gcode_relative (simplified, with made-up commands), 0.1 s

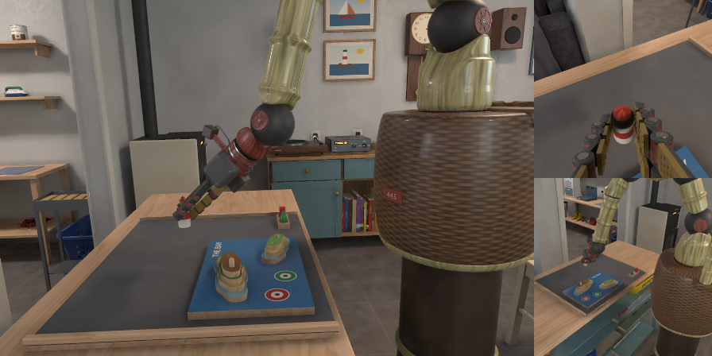R 657 -118 133, 52 -54 -66, -72 -70 0, 24. Base. Camera 789 678 368, -37 -91 -21, -92 38 -3

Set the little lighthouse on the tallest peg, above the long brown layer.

G91 G1 X-7.6 Y25.4 Z-0.4 A0.0 B0.2 C0.3 S12.7
